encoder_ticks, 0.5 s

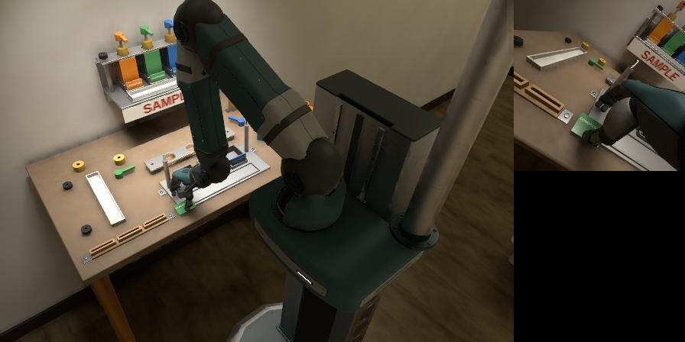R joints 80 51 137 -51 14, 154 -399 868, 16 -8 -98, -2 -100 8, 52, tips 15 13 125, 22 81 125, 4 80 125. Torso joints 750. Base. Camera 480 366 1720, -46 -58 -67, -79 61 2
2958,2629,3610,1471,2207,52,15,13,125,22,81,125,4,80,125,750,0,0,2048

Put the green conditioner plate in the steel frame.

2956,2649,3611,1450,2208,52,15,13,125,22,81,125,4,80,125,750,0,0,2048
